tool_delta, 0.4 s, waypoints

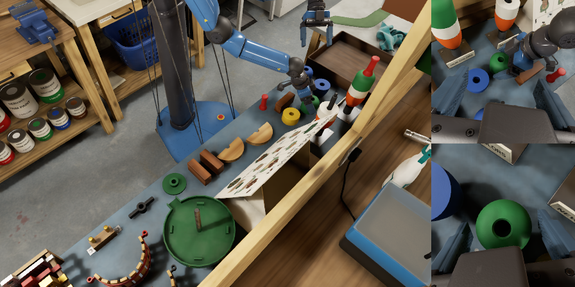R 410 974 898, 49 87 -1, -1 -1 -100, 94. L 410 774 1038, 3 62 -79, -100 0 -3, 94. Base. Camera 1013, 0 82 57, 100 0 0

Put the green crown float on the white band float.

R499500504500500500460 L500501500 B500500500
